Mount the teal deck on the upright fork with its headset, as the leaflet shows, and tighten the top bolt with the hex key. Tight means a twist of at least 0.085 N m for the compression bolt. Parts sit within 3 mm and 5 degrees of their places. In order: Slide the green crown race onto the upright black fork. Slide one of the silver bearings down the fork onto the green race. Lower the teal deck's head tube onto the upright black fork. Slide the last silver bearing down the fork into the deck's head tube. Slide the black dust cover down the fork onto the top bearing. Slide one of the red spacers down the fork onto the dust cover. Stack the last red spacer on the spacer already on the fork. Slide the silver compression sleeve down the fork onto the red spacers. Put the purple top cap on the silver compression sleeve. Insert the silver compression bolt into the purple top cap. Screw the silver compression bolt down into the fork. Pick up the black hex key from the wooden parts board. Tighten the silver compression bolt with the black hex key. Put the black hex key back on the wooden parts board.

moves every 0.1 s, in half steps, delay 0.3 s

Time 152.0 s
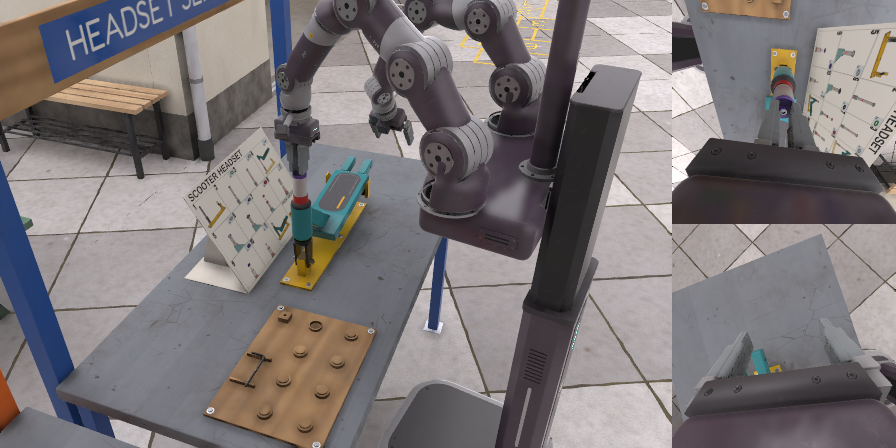C534 R541699667526585546587501451094e553589618 L476672569500600500403500525016e512565535

L502500498500376498500
L502500498500376498500
L502500498500376500500
L502498498502376500500
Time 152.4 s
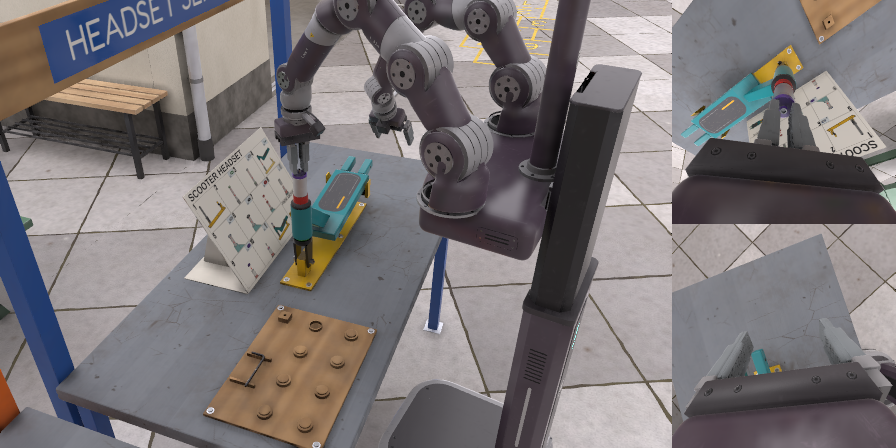C534 R541699667526585546587501451094e553589618 L476672569500600500420500440016e512565535

L502498498502376500500
L502498498502374500500
L500498498500374500500
L500498498500376500500
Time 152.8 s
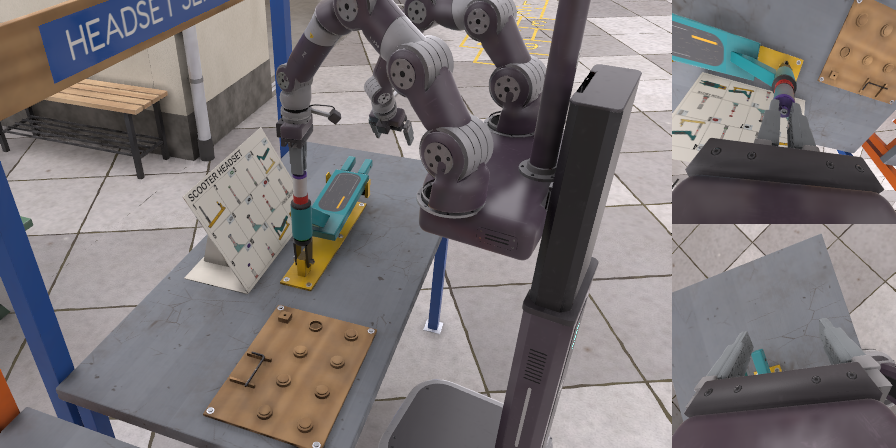C534 R541699667526585546587501451094e553589618 L476672569500600500497500400016e512565535

L502498498502376500500
L502498498502376500500
L502498498502376500500
L502498498500376500500
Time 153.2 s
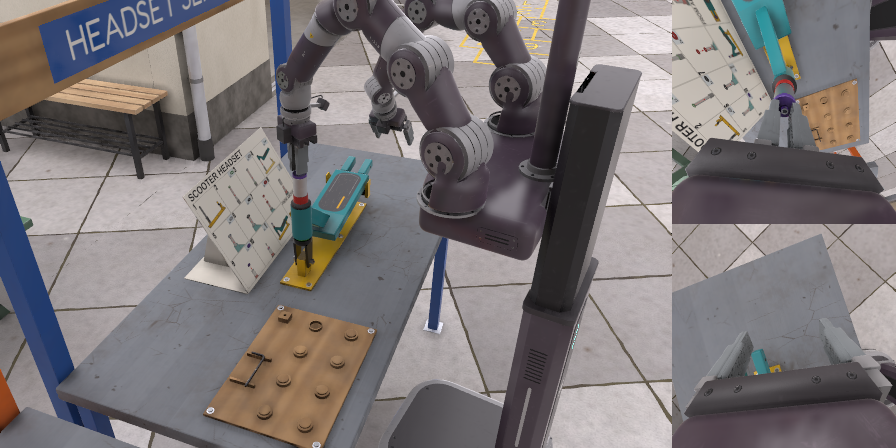C534 R541699667526585546587501451094e553589618 L476672569500600500576500435016e512565535

L502498498500374500500
L502498498502382500500
L502498498502426500500
L502498498500472500500
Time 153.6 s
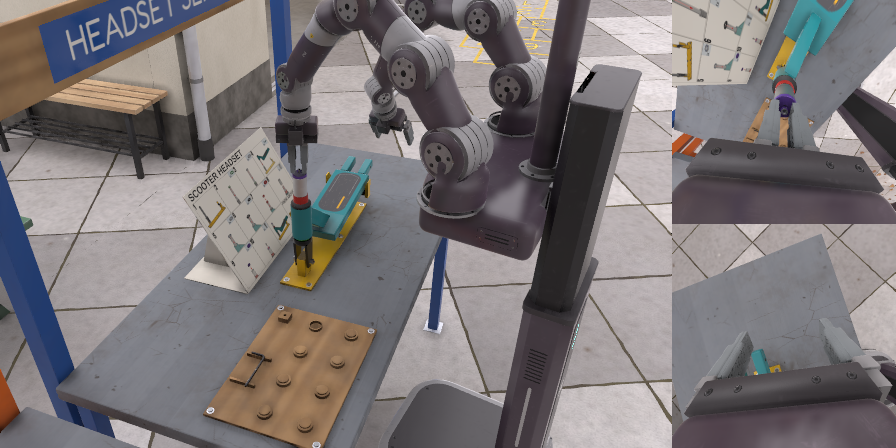C534 R541699667526585546587501451094e553589618 L476672569500600500598500519016e512565535

hold
L500498498500500500500
L500498498500500500484
L502500498
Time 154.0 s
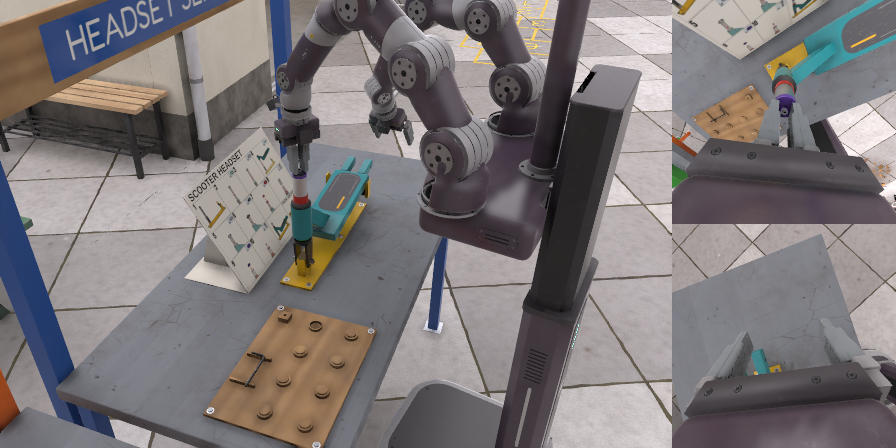C534 R541699667526585546587501451094e553589618 L476672569500600500586500551016e512565535

hold
hold
L502500498500508500500
L502500498500550500500
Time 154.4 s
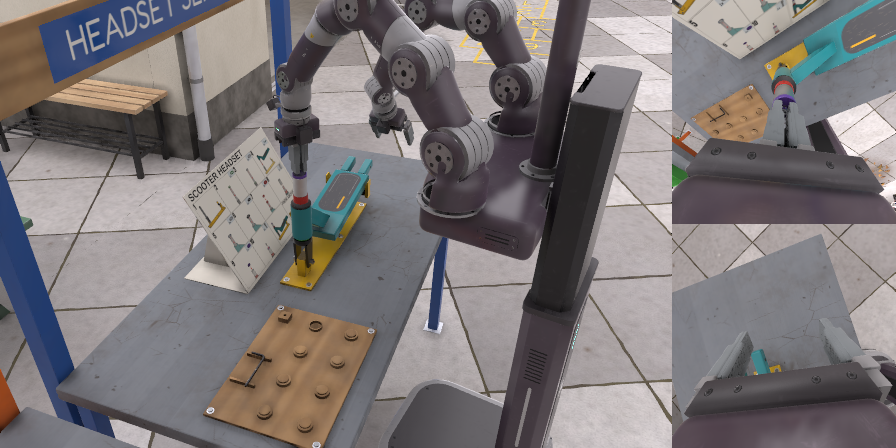C534 R541699667526585546587501451094e553589618 L476672569500600500586500551008e512565535

L502500498500596500500
L500500498500620500500
L499500496500624500500
L499500496500624502500
